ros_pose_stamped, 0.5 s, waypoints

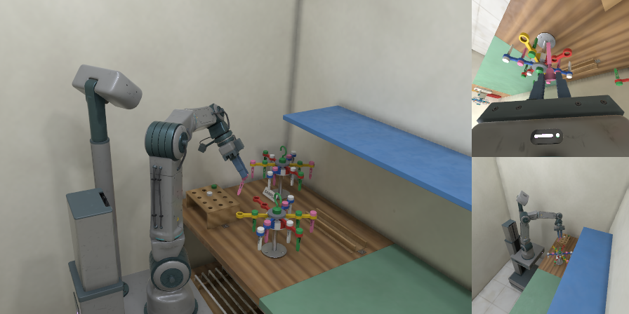R 398 180 262, 35 -44 -82, 58 80 -18, 21. Base. Camera -287 -1035 934, 43 81 -40, 89 -46 3
pose: {position: {x: 0.3984, y: 0.1804, z: 0.2616}, orientation: {x: 0.272, y: 0.916, z: -0.169, w: 0.243}}
gripper: {position: 0.0209}
base: {forward: 0.0000, left: 0.0000, turn_left: 0.000}

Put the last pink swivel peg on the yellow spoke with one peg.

pose: {position: {x: 0.3474, y: 0.1168, z: 0.2496}, orientation: {x: 0.334, y: 0.849, z: -0.147, w: 0.382}}
gripper: {position: 0.0003}
